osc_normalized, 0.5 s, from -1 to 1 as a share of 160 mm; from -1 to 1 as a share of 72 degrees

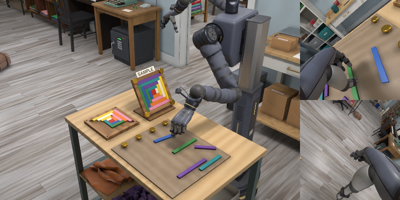R 437 53 341, 0 0 -100, 100 0 0, 96, tips 15 -12 123, 21 106 124, 4 106 125, -13 107 122, -28 104 102. L -52 619 73, 1 6 -100, -9 -99 -6, 18, tips 15 -24 124, 16 -70 125, 7 -43 74, -10 -40 66, -22 -39 59. Base. Camera -774 1639 992, 57 -65 -51, -76 -65 -2

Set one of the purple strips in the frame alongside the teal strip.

[0.000, 0.000, 0.000, 0.000, 0.000, 0.000, -1.00, 0.000, 0.000, 0.000, 0.000, 0.000, 0.000, 0.000, 0.000, 0.000, 0.000, 0.000, 0.000, 0.000, 0.000, 0.000, -0.632, -0.312, -0.072, -0.036, -0.007, 0.414, 0.64, 0.000, 0.000, 0.000, 0.000, 0.000, 0.000, 0.000, 0.000, 0.000, 0.000, 0.000, 0.000, 0.000, 0.000, 0.000, 0.000, 0.000, 0.000]
